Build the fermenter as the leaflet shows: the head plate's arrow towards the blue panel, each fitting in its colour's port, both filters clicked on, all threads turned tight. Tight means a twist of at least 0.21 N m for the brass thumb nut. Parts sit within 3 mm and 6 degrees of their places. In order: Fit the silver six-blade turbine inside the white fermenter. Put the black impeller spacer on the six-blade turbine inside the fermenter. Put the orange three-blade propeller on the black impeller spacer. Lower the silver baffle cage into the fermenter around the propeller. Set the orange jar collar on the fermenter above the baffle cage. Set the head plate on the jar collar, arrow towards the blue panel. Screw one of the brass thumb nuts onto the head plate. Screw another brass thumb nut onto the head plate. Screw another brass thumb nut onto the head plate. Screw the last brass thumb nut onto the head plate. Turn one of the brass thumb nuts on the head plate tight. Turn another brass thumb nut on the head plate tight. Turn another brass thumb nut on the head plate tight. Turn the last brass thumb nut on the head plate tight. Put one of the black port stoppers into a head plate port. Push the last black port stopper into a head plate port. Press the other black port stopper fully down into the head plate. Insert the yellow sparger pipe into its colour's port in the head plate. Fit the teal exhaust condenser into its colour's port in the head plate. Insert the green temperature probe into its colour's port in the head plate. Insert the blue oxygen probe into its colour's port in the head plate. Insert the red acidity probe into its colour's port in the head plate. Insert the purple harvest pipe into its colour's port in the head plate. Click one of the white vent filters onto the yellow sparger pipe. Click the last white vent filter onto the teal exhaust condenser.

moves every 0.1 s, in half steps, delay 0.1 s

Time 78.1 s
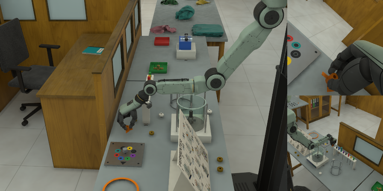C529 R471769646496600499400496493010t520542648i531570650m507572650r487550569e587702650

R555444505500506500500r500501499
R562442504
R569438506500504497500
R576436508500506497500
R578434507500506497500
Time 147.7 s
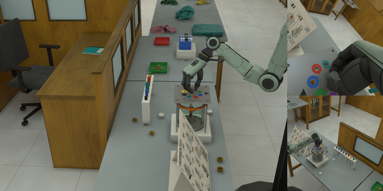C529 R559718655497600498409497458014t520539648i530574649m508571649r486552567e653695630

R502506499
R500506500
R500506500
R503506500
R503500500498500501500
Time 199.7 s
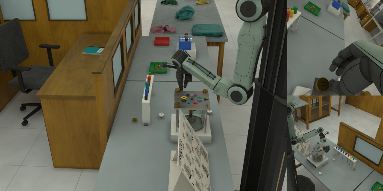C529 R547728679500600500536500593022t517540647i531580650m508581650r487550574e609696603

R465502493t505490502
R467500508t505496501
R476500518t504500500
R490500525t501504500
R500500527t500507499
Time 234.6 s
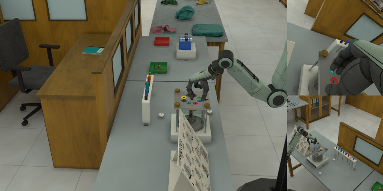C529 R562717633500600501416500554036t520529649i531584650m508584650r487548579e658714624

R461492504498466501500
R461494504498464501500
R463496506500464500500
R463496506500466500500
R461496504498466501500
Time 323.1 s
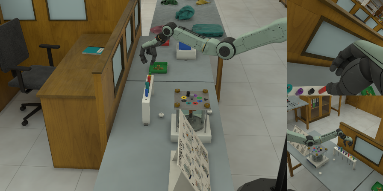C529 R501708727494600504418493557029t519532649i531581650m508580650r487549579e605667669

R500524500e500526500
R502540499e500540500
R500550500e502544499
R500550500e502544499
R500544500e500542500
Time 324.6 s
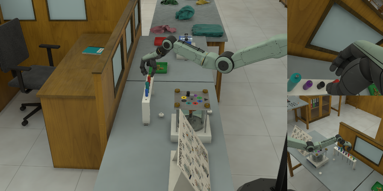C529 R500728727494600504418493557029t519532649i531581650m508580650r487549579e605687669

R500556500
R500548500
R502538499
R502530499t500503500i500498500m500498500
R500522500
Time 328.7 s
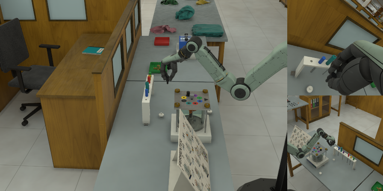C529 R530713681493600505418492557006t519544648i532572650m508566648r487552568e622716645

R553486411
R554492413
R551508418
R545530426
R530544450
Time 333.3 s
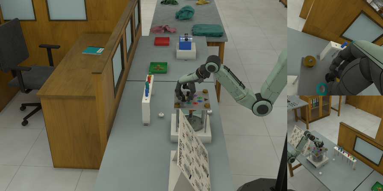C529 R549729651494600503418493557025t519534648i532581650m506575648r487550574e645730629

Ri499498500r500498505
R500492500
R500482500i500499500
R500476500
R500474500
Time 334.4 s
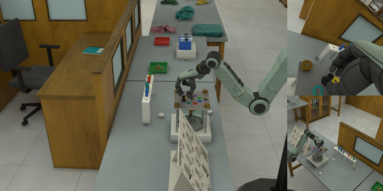C529 R549723651494600503418493557026t519534648i531579650m508579650r487548579e641728629

R494482500498500501500i500498500m500498500
R496486498t500504500i500495500m500495500
Ri500495500
R500500500i500494500m500495500
Rt500503500i500494500m500495500
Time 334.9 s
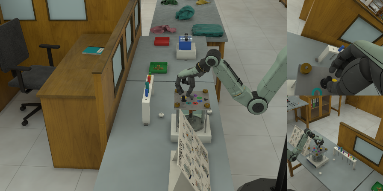C529 R548721651494600503418493557018t519537648i531574650m508575650r487548579e639727630

Rt500503500i500494500m500495500
Ri500494500m500495500
Rt500503501i500494500m500495500
Rt500503501i500494500m500495500
Rt500504500m500495500
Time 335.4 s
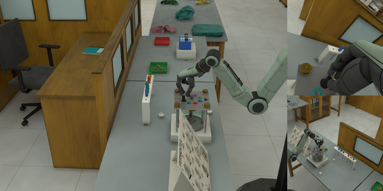C529 R548721651494600503418493557006t520541649i531565650m508567650r487548579e639727630

Rt500506500m500496500
Rt500506500m500497500
Rt500506500
Rt500504499i499498499m500498499
Rt501512495i498494497m499494497r500501498
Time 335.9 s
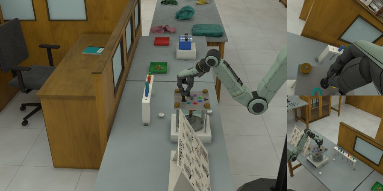C529 R548721651494600503418493557000t520548649i531562650m508562650r487548579e639727630

R500502500t502520492i497490496m499490495r500500497
Rt502521492r500500496
R500504500t501512496i499494498m500495498r500500496
R500506500t501503499i500498499m500499499r500500497
R500508500t500500499i500499500m500501500r500500497
R500512500r500501497
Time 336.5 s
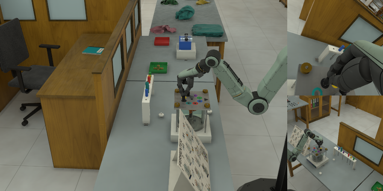C529 R548722651493600503418493557000t520551648i531561650m508560649r487549574e640728630

R502514499i500499500
R503516497r500501499
R503524497t502515495i498493497m499494497r500500501
R503528497t503528488i496487493m498488493r500501500
R503532497t505535483i495483491m498484491r500501498
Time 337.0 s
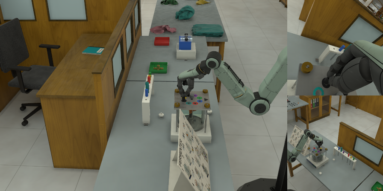C529 R548723650492600503418492557000t520550647i531561650m508561649r487550572e642728629

R504530499t505532484
Ri495480491m501486492r500501497
Ri496480492
Ri496483492m498487492r500501498
Ri493483493m499487493
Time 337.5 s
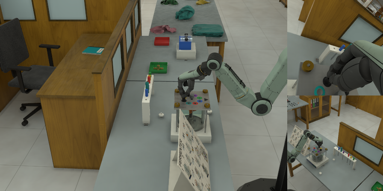C529 R549724650491600503418491557000t520553647i532559649m507557648r487551569e643729629

Rt504529485i494484493
R501536502t505530485i497484492m500488493
R496536501t504528486i493486493
R494540502t504527486m500487492
R493544504t504527486i494484493
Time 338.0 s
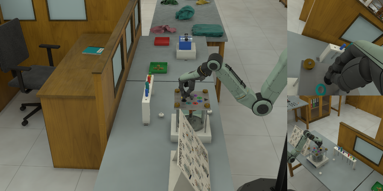C529 R549725650492600503418492557000t520557645i532558649m507557648r487552568e644729629

Ri497483491m499488493
R497544518m500489493
hold
Ri495484492
R491542505
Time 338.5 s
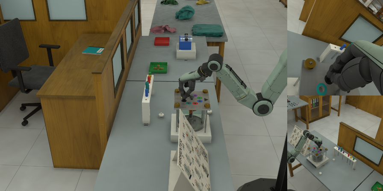C529 R550725649491600503418491557000t520557645i532560649m508557648r487552568e644729629

R490530506499500496500
R491518511i496483492
R492506512
R494496511t504526486
R495490504i492482492m498486492
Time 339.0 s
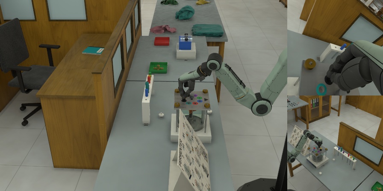C529 R549725650493600503418493557000t521558645i533560649m508558648r487552568e643729629

R497484503i492484493
R498488501t501514493i494491496m499494496r500499502
Rt500493500i498505499m500509500r500499506
Rt500477503i502515500m501520502r500497511
R500500500t499475504m501520502
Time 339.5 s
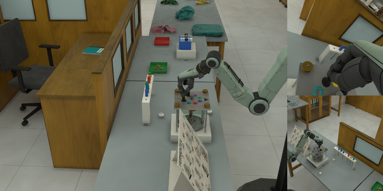C529 R549722650493600503418493557000t520558645i531562650m508559647r487551570e641728629

Ri500512500m501516503r500499506
Ri499506500r500500502
Rr500500501
Ri499501500
hold
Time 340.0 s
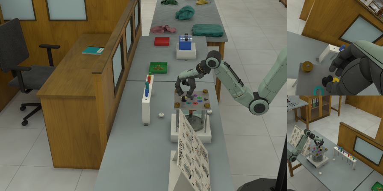C529 R549722650493600503418493557026t519533649i531579650m509578649r487549579e641728629

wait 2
R498490513t500499500i500502500m500502500
R497480530
R494478551
R491484569
R489490584
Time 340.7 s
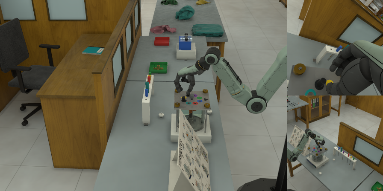C529 R548719656493600503418493557029t519532649i531580650m509580649r487549580e637726632

R487496594
R486500597
R487500591
R493500556
hold
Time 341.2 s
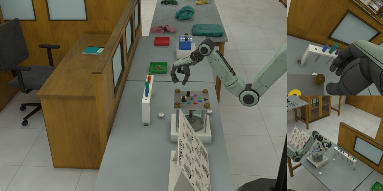C529 R544718681494600502418494557029t519532649i531580650m509580649r487549580e633722644

hold
hold
hold
hold
R502502469502500499500i500499500
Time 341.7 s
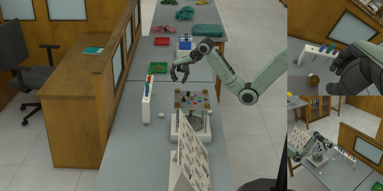C529 R544718683493600503418493557029t519532649i531580650m509580649r487549580e633722645

R506502437
R508502424
R508504424502500499500
R508508427
R508510430
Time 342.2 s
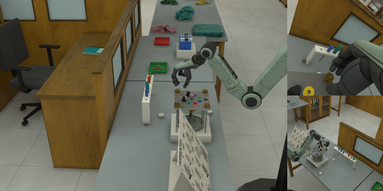C529 R546718668494600504418493557028t519532649i531580650m509580649r487549580e635725638

R506512428
R506514431
R504516456
R502518487
R500520503
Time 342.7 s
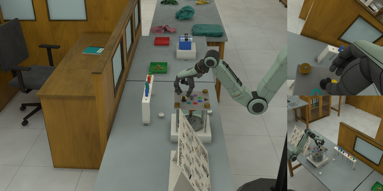C529 R547722651494600504418493557028t519532649i531580650m509580649r487549580e639727629

R500524503
R500522500
R500516497
R500508500
hold
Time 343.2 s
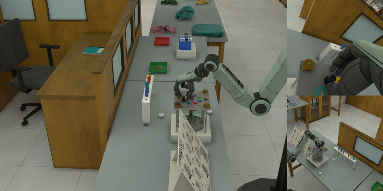C529 R547727651494600504418493557028t519532649i531580650m509580649r487549580e642729629

hold
Rt500501500i500498500m500499500
Rt500505500i500495500m500496500
Ri500495500
Rt500504500i500495500m500496500
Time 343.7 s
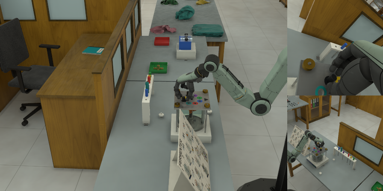C529 R547728651494600504418493557026t519533649i531578650m509579649r487549580e643729629

Rt500504500i500495500m500496500
Rt500504500i500495500m500496500
Rt500499500i500495500m500496500
Ri500494500m500495500
Ri500494500
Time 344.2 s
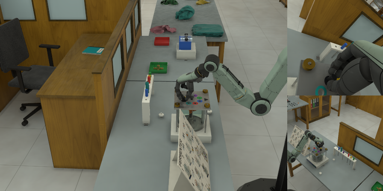C529 R547728651494600504418493557014t520538649i531570650m509573650r487549580e643729629

Ri500500499m500495500
Rm500495500
Rm500495500
Rt500505499i499497500m499499499
Rt501513497i499493499m499497498r500500497
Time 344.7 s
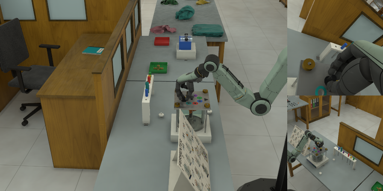C529 R547728651494600504418493557013t519536649i531569649m509567650r487549580e643729629

Rt501512497r500500496
R503500497t501513497i499493498m500496498
R505502496t501514496i498493497m500495497r500500497
R505502496t501515496i498492497m500494497r500500497
R506502495i498491497r500500497
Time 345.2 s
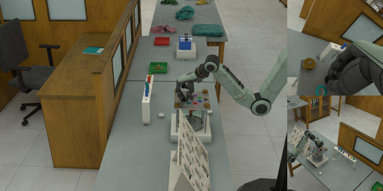C529 R548728651494600504418493557008t519539648i531567650m508567649r487549576e643729629

Rt502517494i498490496m499492496r500500497
Rt502519494i498488496m499491496r500501497
Rt502520493i497488495r500501497
Rt502519493r500501497
Rt502514495i498491496m500493497
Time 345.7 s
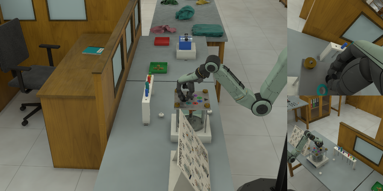C529 R548728650494600504418493557007t519540648i531567650m508566649r487549571e644729629

Rt501505499i500497499m500498499r500500501
Rt500499500i501500500m500501500
R502502499i500501500
Rt500499500
Rt500499500i499501500m500501500
Rt500497500i499503500m500503500
Rt500493500i500509500m500509500r500499503
Rt500493500i500513499m500513500r500499506
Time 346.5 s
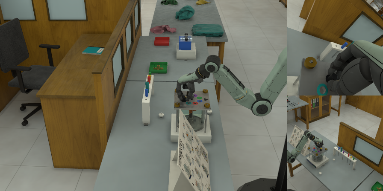C529 R548728650494600504418493557012t519538648i531570650m508569649r487550571e644729629

Ri499510499m500510500r500499507
Rt500499501i499504500m500504501r500500505
Ri500499501m500499501r500500503
R500498500r500500502
R500488500
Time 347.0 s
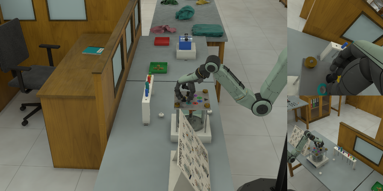C529 R548728650494600504418493557030t519532649i531581650m508581650r487549578e644729629

R500478500
R500474500
R500474500
R500482500
hold
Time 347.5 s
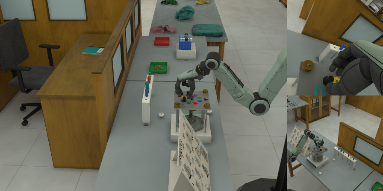C529 R548723650494600504418493557028t519532649i531580650m508580650r487548579e641728629

hold
hold
R514494531
R526488560
R532492570
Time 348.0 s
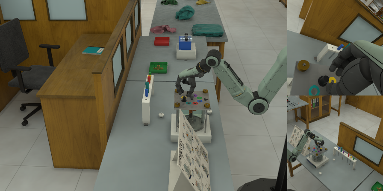C529 R550721655494600504418493557028t519532649i531580650m508580650r487548579e640728630

R529502567
R517512541
R505516512
R500522497
R500524497
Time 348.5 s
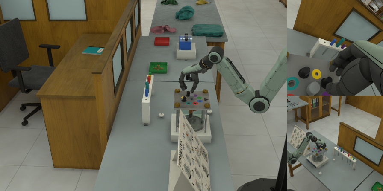C529 R555723666494600503418493557028t519532649i531580650m508580650r487548579e644729635

R500522500
R498516501
hold
R502502499
Rt500503500i500496500m500498500
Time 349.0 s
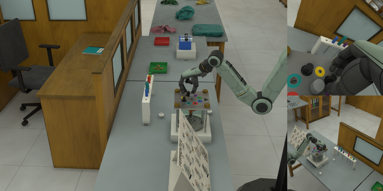C529 R555728666494600504418493557028t519532649i531580650m508580650r487548579e647730634

Rt500506500i500493500m500495500
Rt500506500m500495500
Rt500506500i499493500m500494500
Rt500506500i499493500m500494500
Rt500501499i500493499m500494499
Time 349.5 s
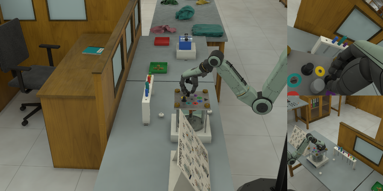C529 R555728666494600504418493557015t519538649i531571651m508573650r487548579e648730634

Ri500495499m500494499
Ri500498499m500495500
Rm500496500
Ri499498499m500501500
Rt501510498i499494498m500498498r500500499
R500500500t502517496i498490497m500494497r500500496
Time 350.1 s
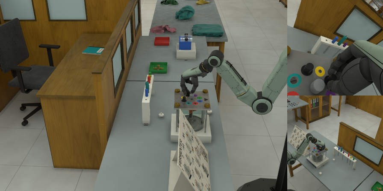C529 R555728666494600504418493557011t519538649i531568650m508567650r487548579e648730634

Rt502517495m500493497
R502500499t502517495i498490497m500493497r500500496
R502502496t502516495r500500497
R503502495r500500497
R503502495t502517495i498489496r500500497
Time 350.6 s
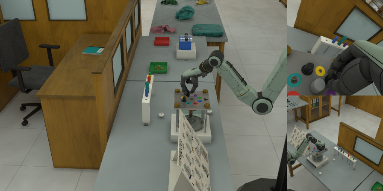C529 R555728665494600504418493557007t519540648i531567651m508566649r487549574e648730634

R503502495t502518494i497488496m499492496r500501497
Rt503520493i497487495m499490495r500501497
Rt503521493i496486495r500501497
Rm499489495r500501497
hold
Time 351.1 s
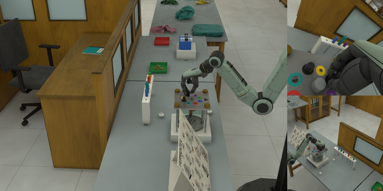C529 R556728665494600504418493557006t519541648i532567651m508566649r487550569e648731634

R503502495
R508502493i497485494r500502499
hold
hold
hold
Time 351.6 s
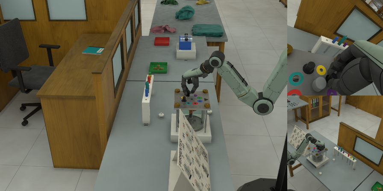C529 R556728665494600504418493557005t519542648i532567651m507565649r487552567e649731633

Rt501511497i498492497m500495498
Rt501500500i499500500m500499500
Rt500499500i500501500m500501500
R502502496
Rt500499500i500500499m500501500
